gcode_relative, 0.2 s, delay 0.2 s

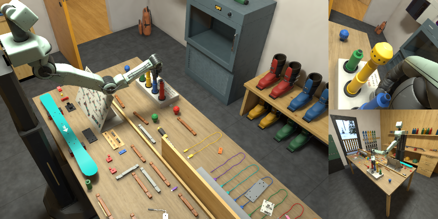R 784 -2 1031, 0 0 -100, 63 78 0, 18, tips 20 36 148, 31 76 151, 5 71 149, -13 51 67. Base. Camera -78 -1359 2298, 40 58 -71, 82 -57 0

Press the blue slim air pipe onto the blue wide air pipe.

G91 G1 X0.4 Y0.3 Z-8.5 A0.0 B0.0 C0.0 S3.0
